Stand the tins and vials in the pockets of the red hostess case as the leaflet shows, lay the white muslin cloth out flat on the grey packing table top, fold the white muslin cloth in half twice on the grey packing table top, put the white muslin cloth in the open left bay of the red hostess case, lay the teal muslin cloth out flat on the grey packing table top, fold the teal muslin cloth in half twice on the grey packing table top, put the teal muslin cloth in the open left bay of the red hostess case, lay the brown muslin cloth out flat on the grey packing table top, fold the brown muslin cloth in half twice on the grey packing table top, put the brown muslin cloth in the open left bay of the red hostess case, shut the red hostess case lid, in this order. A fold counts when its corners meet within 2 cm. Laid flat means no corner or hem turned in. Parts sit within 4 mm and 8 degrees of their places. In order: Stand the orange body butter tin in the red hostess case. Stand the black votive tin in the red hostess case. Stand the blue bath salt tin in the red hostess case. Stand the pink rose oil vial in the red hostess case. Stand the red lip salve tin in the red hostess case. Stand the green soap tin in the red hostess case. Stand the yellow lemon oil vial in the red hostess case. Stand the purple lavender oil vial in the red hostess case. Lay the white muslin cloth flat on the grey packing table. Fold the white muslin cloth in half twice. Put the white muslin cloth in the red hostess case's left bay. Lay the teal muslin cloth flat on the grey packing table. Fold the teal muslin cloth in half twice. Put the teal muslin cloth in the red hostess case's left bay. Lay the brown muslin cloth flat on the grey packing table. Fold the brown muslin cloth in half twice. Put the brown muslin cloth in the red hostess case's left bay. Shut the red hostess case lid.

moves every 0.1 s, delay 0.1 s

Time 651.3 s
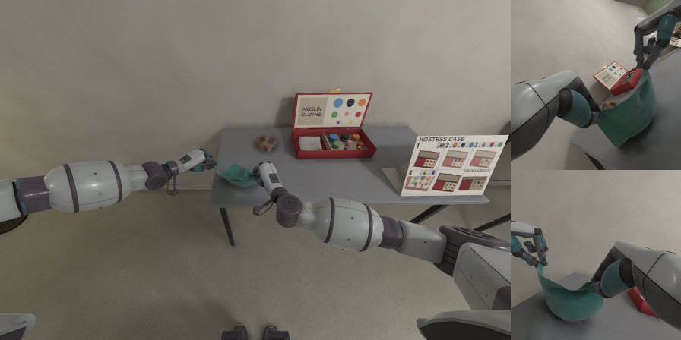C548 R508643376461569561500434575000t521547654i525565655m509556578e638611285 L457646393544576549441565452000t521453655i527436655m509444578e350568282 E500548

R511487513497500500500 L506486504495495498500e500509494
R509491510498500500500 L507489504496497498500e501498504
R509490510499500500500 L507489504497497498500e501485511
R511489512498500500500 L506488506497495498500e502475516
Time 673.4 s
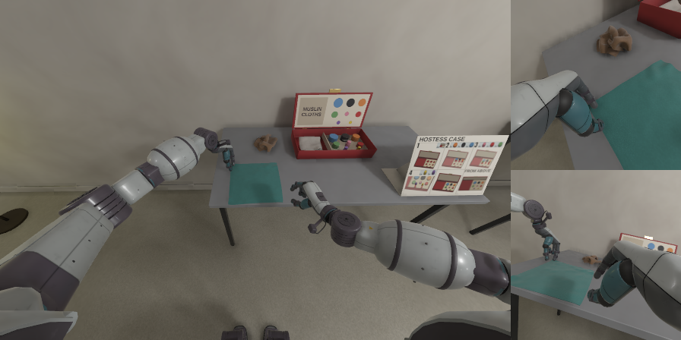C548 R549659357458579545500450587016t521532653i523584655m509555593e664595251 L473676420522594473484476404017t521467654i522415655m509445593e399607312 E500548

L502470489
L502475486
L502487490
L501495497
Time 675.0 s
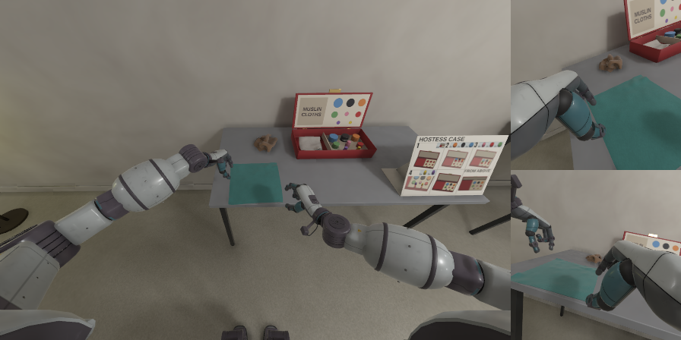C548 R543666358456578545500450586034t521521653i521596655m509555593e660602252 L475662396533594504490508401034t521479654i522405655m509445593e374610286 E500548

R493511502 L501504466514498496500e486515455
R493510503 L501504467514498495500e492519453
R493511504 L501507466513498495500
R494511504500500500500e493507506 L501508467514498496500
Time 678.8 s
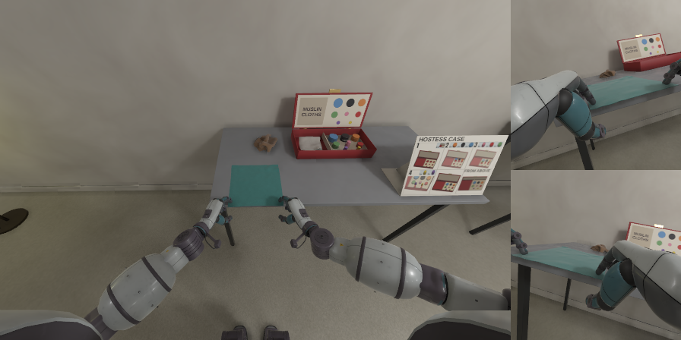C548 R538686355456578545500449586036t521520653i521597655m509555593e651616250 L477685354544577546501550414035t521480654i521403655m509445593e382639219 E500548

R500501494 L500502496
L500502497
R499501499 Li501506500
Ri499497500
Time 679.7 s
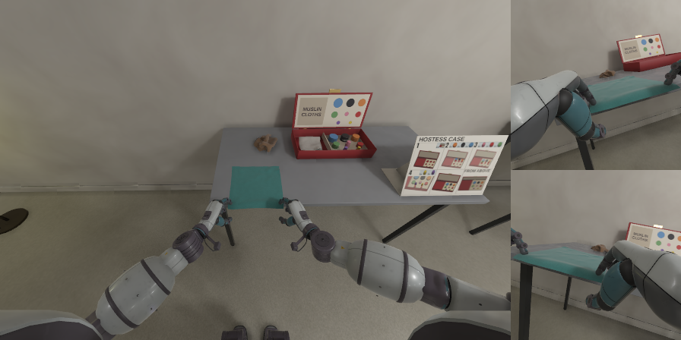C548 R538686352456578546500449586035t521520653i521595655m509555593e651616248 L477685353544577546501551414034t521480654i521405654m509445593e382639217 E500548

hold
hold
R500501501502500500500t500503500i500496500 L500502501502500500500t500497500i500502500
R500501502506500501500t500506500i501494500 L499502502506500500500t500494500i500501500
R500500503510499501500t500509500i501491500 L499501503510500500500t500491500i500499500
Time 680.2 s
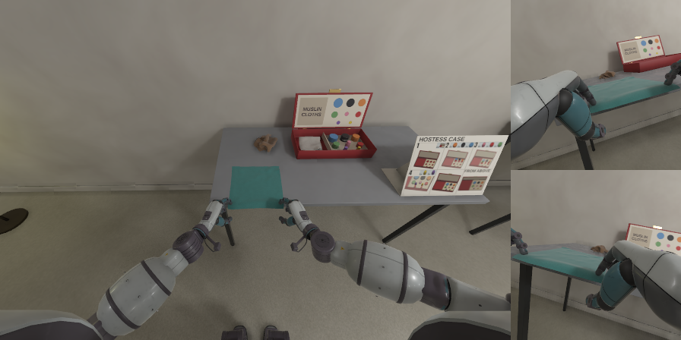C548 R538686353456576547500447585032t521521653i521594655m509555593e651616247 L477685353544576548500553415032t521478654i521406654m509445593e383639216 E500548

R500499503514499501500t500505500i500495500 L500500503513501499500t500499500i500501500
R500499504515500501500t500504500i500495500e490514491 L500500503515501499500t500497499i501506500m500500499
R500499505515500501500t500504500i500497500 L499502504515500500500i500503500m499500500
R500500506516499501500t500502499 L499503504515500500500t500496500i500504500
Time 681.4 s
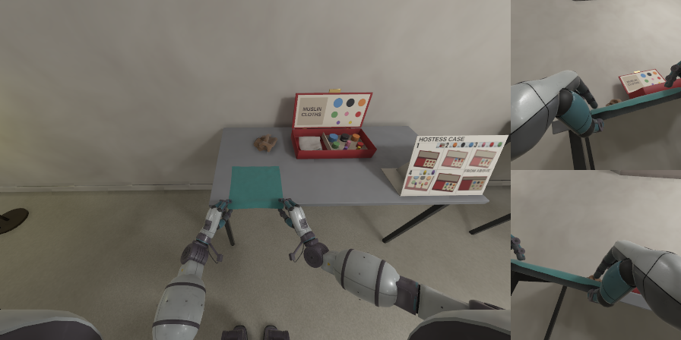C548 R538686359453544576500413550017t522532653i523584655m509554593e640628245 L476686359546544577500587450016t522467653i523416654m508446592e447659197 E500548

Lt500502500i500499500m500500501
R500500500t500503500i500498500 L500500500t500498500i500502500m500500501
R500498499t500506500i500495500 L501498500t499501501i499499501m500500502
R500496498i500495500 L501496499t500498501i500502501m500500501e492500498
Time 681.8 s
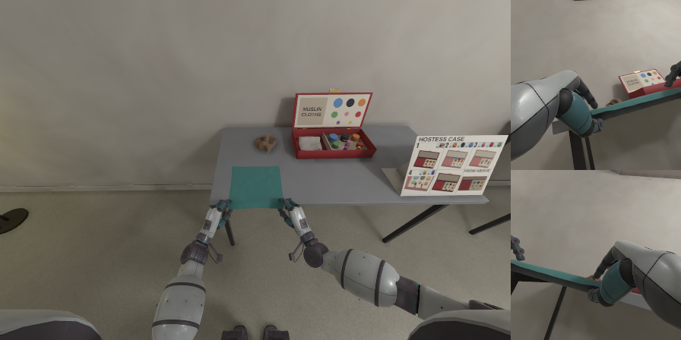C548 R538686359453544576500413550015t522533654i523583655m509554593e640628245 L476685359547544577500587450014t522466653i523417654m508446592e447659197 E500548

R500495497t500505500i501495500 L500496498t500497501i501503501e488499497
R500496497t500505500i501495500 L500496497t500496500i501505500e489499497
R500495498t500505500i501495500 L500495498t500495500i501506500e494499498
R500498498t499505500i500495500 L500497498t499495500i500506500
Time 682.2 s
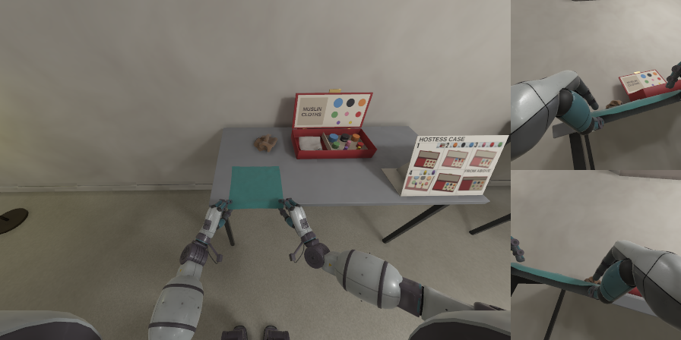C548 R538683358453544577500413550005t522540654i524577655m509554593e642627244 L477683358546544577500586450009t522462653i524421655m509446593e443658196 E500548

R500497499t499505500i500495500 L500496499t500496500i500506500
R500497499t500505500i501495500 L501497499t500495500i500506500
R500498499t500505500i501495500 L500498499t500495500i501506500
R500498499t500505500i500495500 L500498500t500495500i501506500
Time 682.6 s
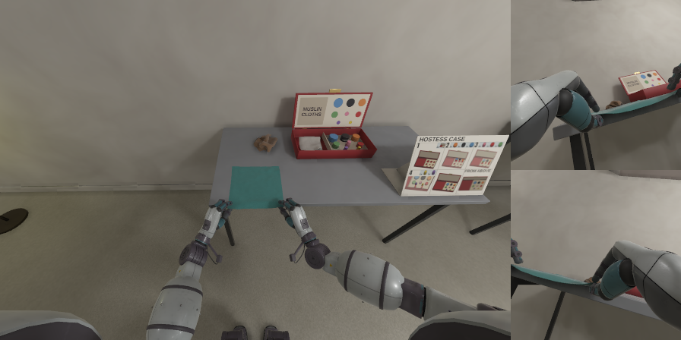C548 R538682357453544576500413550000t521546654i525571655m509554593e642627244 L477682357547544577500586450000t521457653i524428655m508446593e442658195 E500548

Rt500505500i500495500 L500498500t500495500i501506500
R500499499t500506499i501494499 L500498499t500495500i501506499
Rt500508499i501493498 Lt500495500i501506499
Rt501506498i501495498 Lt500493499i501506498
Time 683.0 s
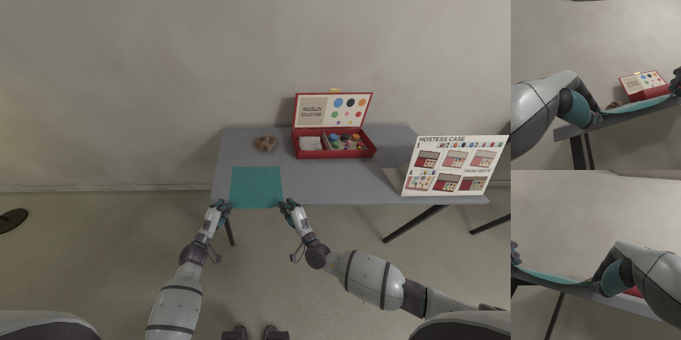C548 R538682357453544576500413550000t521549654i525568656m509554593e643626243 L477681356547544577500586450000t522453654i525433656m508446593e441657194 E500548

Rt501510497i502490497m500500497 Lt500494498
Rt501514495i502485495m500499496 Lt501488496i502511496m500500497
Ri502484495 Lt502482494i502514495m500501496
Rt501515495m500500496 Lt502480494i502514495
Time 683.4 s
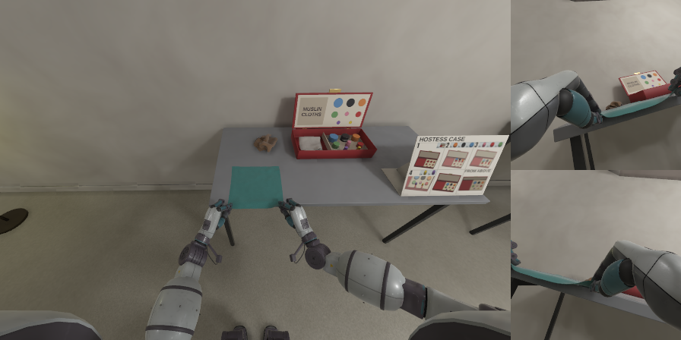C548 R538682357453544576500413550000t521550654i525568656m509554590e643626243 L476681356546544577500586450000t521454655i526437655m508446591e441657194 E500548

Rm500500496 Lm500500496
Rm500500496 Lm500500496
Rm500500496 Lm500500496
R500498500m500500496 L500498501m500500496
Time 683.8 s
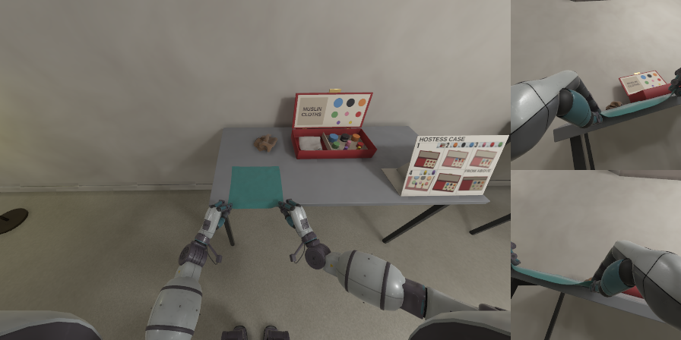C548 R538682357453544576500413550000t521550654i525567656m509554585e643626244 L476681357547544577500586450000t520454655i525437655m508446586e441657194 E500548

R500496501498500500500m500500496 L500495501498500500500m500500496
R501493502496500500500m500500496 L500491502496500500500m500500496
R501489503494500500500m500501497 L499487503494500500500m500500497
R501486504492500500500 L499484506492500500500m500499498
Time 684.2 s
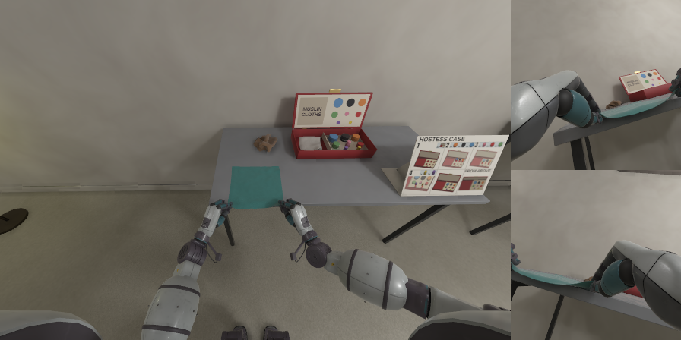C548 R538680357453547575500416554000t521550654i525567656m509554580e644625243 L476678357546547575500584446000t520454655i525437655m509446581e437657194 E500548

R501484506491500499500m500502499 L499482508491500500500m500499498
R501484508490501499500 L500482510490500500500m500498498
R501483511490502499500 L500483511490499501500
R500484513490501499500 L500483513490499501500
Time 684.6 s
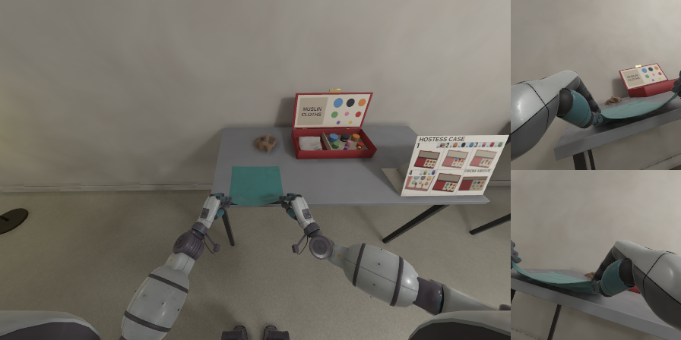C548 R539673360454557568500424565000t521550654i525567656m509556579e648621243 L476671361546558568500576435000t520454655i525437655m509445579e415653201 E500548

R500484514490501499500 L500484513490499501500
R500485513490501499500 L500485514490499501500
R501486513490501499500e509482521 L500486514490499501500e451471548
R501487513489500499500 L500487514490500501500e457470548
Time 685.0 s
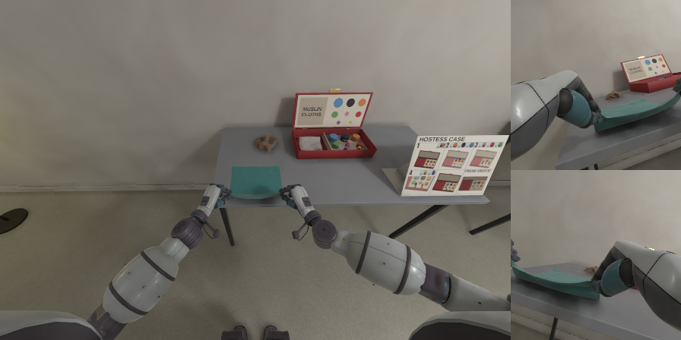C548 R538668364455566561500432574000t521550654i525567656m509556579e650617247 L476666365544566560501567426000t520454655i525437655m509444578e389644218 E500548

R500487513489500499500 L500487513490501500500e464470546
R500489512489500499500 L500489513489501500500
R501488513490500500500 L500488513489500500500
R501488513490500500500 L500488513490500500500
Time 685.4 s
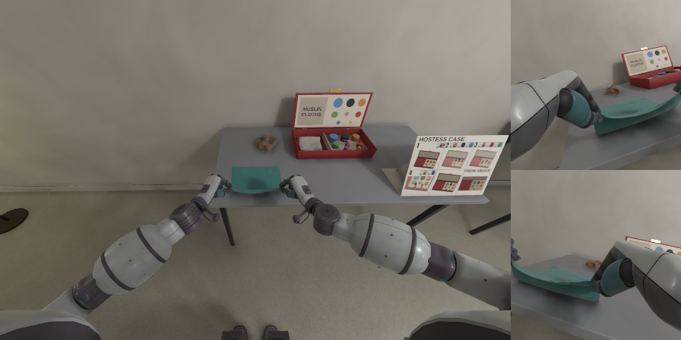C548 R538662371456576549500446584000t521550654i525567656m509556579e653609257 L476661372544576549501554416000t520454655i525437655m509444578e374632238 E500548

R500490513489500499500 L500489514490501500500
R500489514489500499500 L500489515489501500500
R500490515489500500500 L499490515489500500500
R501492516489500500500 L499491516490500500500
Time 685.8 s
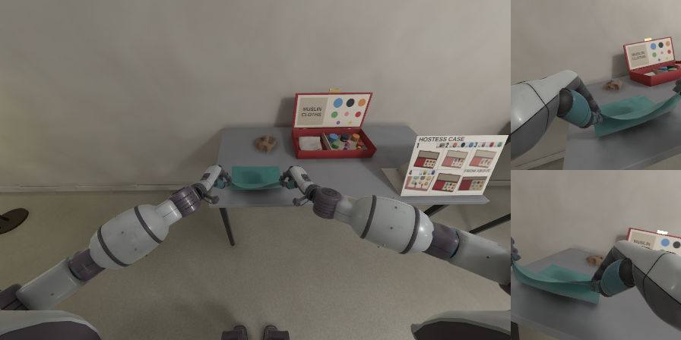C548 R538658376456582537500459591000t521550654i525567656m509556579e655601267 L476657377544582537501540409000t520454655i525437655m509444578e368623253 E500548

R501491517489500500500e500477527 L500491517490501500500
R500490518490499500500e499476528 L500491518489501500500
R500491519490499499500 L500492519489500500500
R500493519489500499500 L500493519490500500500e501482530
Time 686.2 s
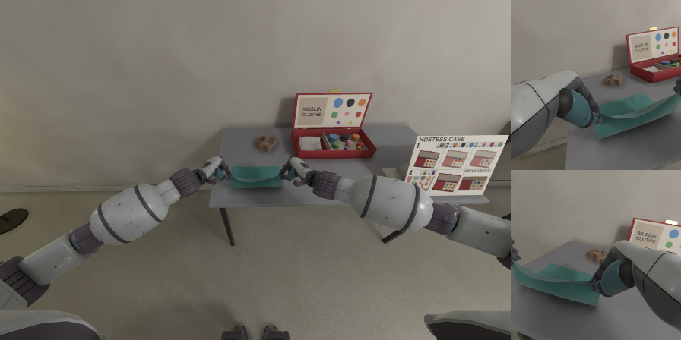C548 R538655383456587524500473596000t521551654i524567656m509556579e655592278 L476654384544587524500526403000t520454655i525437655m509444578e366615266 E500548

R500493519489500500500 L500493520490500500500
R501495519489500500500 L499495520490500500500
R500499519490500499500 L500499519489500500500
R500501520490500499500 L500501519490500500500
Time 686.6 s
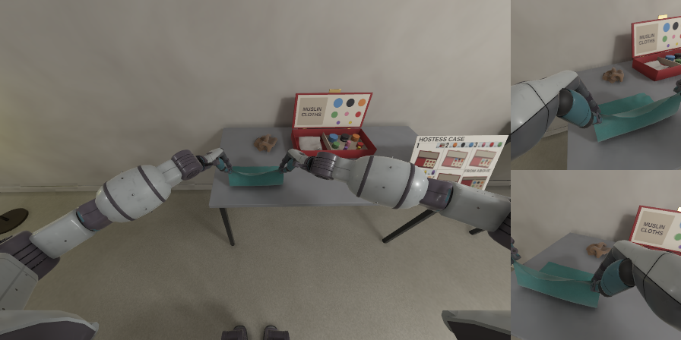C548 R538653391456589510500489599000t521551654i524568656m509556579e652584288 L476652392544589510501511401000t520454655i525437655m509444578e368609279 E500548

R500503520489500500500 L500502520490500500500
R500505520489500500500 L500506520490500500500
R500507520490500499500e486489523 L500508521490501500500
R500509520490500499500e484490523 L500510520490500500500
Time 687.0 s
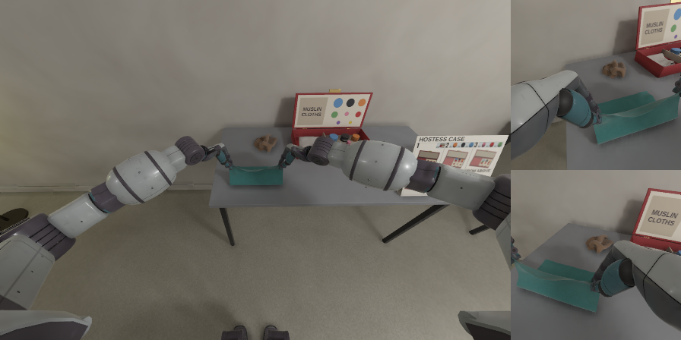C548 R538654398456590498500502600000t521551654i524568656m509556579e647580298 L476654399544590499501498400000t520454655i525437655m509444578e373606289 E500548

R500510520490500500500e483494521 L500510520490500500500
R500512520490500500500e482497520 L500513520490500500500
R500516519490500499500 L500517519490500500500
R500518519490500499500 L500519519490500500500
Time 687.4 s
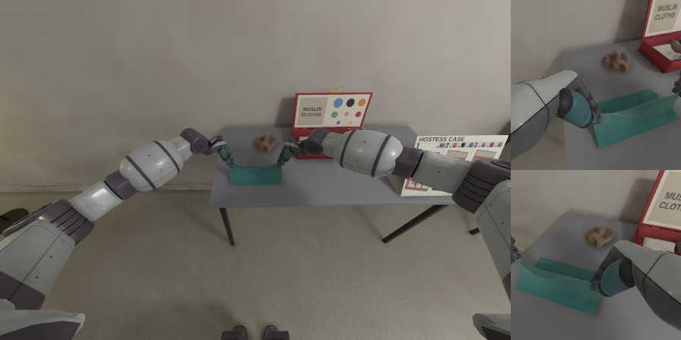C548 R538660406456588483500519598000t521551654i524568656m509556579e640577307 L476660408544588483500481402000t520454655i525437655m509444578e380605298 E500548

R500520519490500500500 L499520519490500500500
R500521516491500500500 L500521517492500500500
R500519513493501499500 L500520513493500501500
R500514510495501499500 L500514510495500501500e515498512
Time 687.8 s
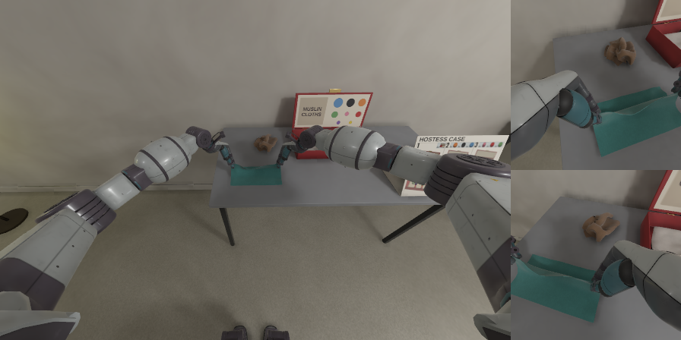C548 R538668413456585470499533594000t521551654i524568656m509556579e630580315 L476669415544585470499467406000t520454655i525437655m509444578e390606306 E500548

R500510506497500500500 L500510506497499500500e510497508
R500507503498500500500 L500507503498499500500e506499504
R500503501
L500501500
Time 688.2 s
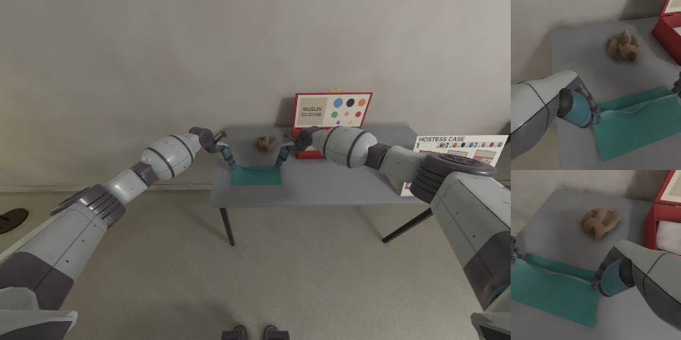C548 R538672416456583466500537593000t521551654i524568656m509556579e624583318 L476673417545583466500462407000t520454655i525437655m509444578e395605311 E500548

hold
hold
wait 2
R500501501499500500500 L500501501499500500500
R500502502498500500500 L500502501498500500500
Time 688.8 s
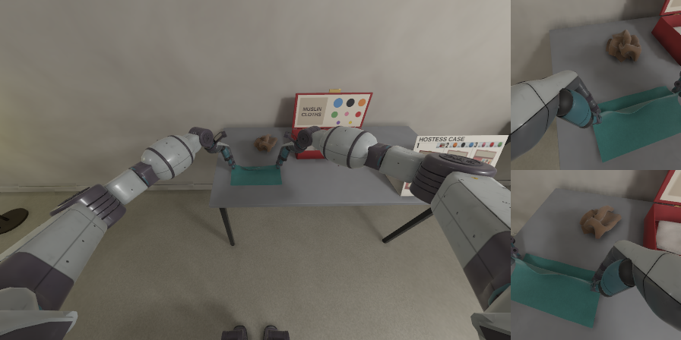C548 R538672416456583466500537593000t521551654i524568656m509556579e624583318 L476673417544583466500462407000t520454655i525437655m509444578e395605311 E500548

R500503502497500500500 L500503502497500500500
R500504503496500500500 L500504503496500500500
R500505504495500500500 L500505504495500500500
R500506504494500500500 L500506504494500500500
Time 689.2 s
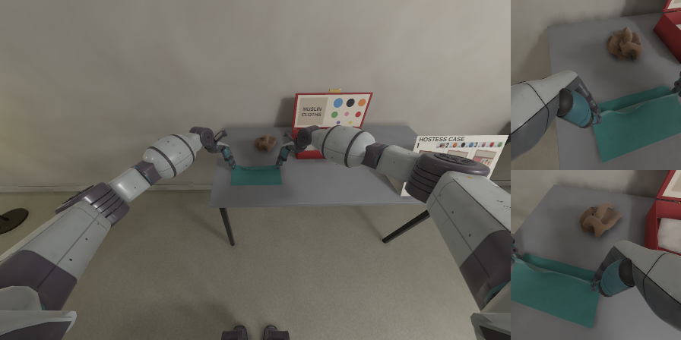C548 R539673417456582463500541591000t521551654i524568656m509556579e621583320 L476674418544582463500459409000t520454655i525437655m509444578e398605313 E500548

R500507504494500499500 L500507504494500501500
R500506504494500499500 L500507504494500501500
R500506505494500500500 L500507505494500500500
R500506505495500500500 L500507504495500500500
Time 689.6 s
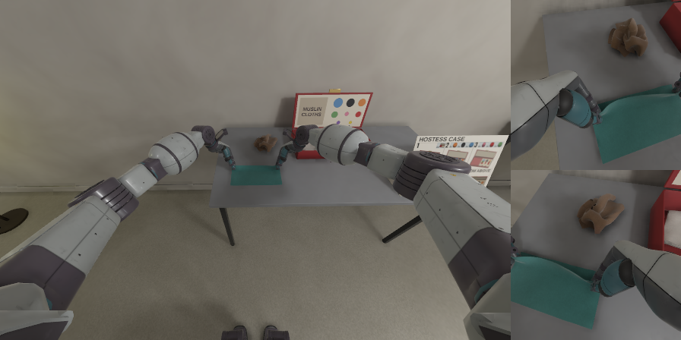C548 R539676418456578456500549587000t521551654i524568656m509556579e615585323 L476677419544578456501451413000t520454655i525437655m509444578e404604317 E500548

R500507503495500500500 L500506503495500500500
R499505502496500500500 L500505503496501500500
R500504502497500499500 L500503503497500500500
R500502502498500499500 L501502501
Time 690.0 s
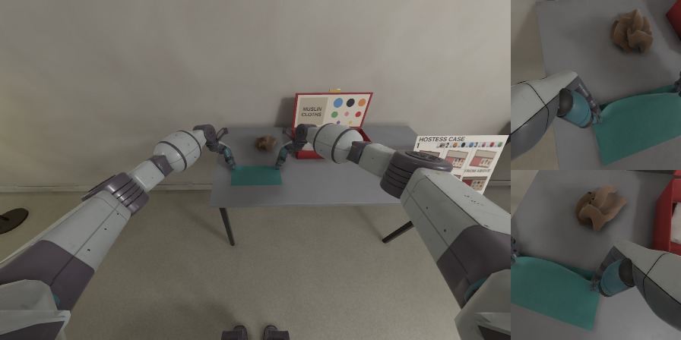C548 R539678419456575450500555583000t521551654i524568656m509556579e609587325 L476679420544575450500445417000t520454655i525437655m509444578e410603320 E500548

R500501501 L499501501499500501500
L500501500
hold
hold
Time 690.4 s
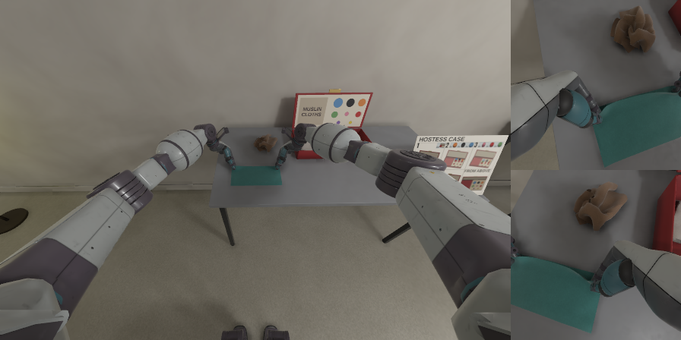C548 R538679420456574449500557582000t521551654i524568656m509556579e607587326 L476680421544574448500442418000t520454655i525437655m509444578e412603322 E500548

hold
R499498499t501513495 L501496498t502482494i502513495
R497497499t501506497i502492497m500499503 L503493496t502489496i501506498m500501503
R498496499t500493499i499508500m500498509 L502494497t501502498i498490501m500502509
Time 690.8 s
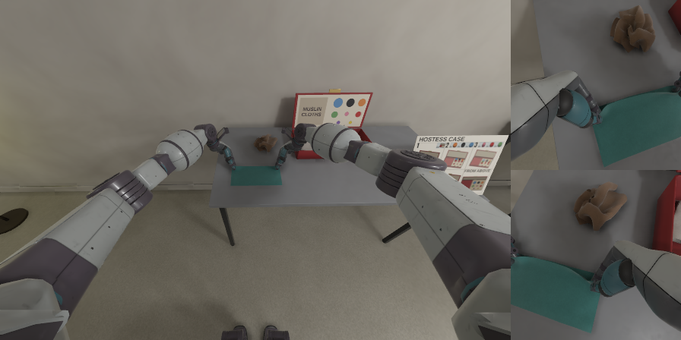C548 R538679420457574449500557582000t521551654i524568656m509556579e607587326 L476680421544574448500443418000t520454655i525437655m509444578e412603321 E500548

R499497500t500485500i499511499m500500510e500495502 L500497500t501510499i498483501m500501508
R501497501t500484500i498513499m500499510 L499497501t501511499i497480500m500501510
R501496503m500500503 L500496503m500500507
R502497504t500496500i499504500m500500503 L499497503t500504500i499494499m500500503
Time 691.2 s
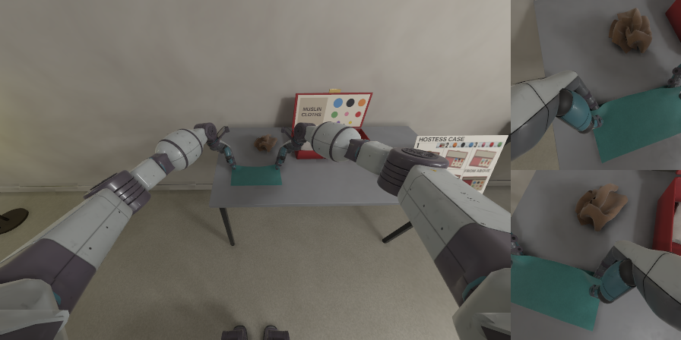C548 R538677420457574449500557582007t521539653i524577655m509555589e607585327 L477677420544574449500443418006t521462653i523424656m509446588e411603321 E500548

R501497504m500500502 L499497504i500499500m500499502
R501496505 L498497505
R502496507 L498496507
R503495508 L497495508
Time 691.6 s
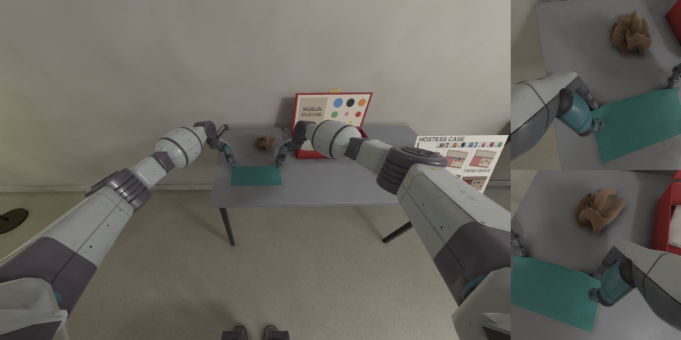C548 R538676421456574449500557582013t521535653i523582655m509554592e606584328 L476676422544574448500442418014t521466653i523418655m509446592e412601322 E500548

R503493507 L497493508
R503490506 L497490506
R503487505 L497487504
R503482502 L496482502
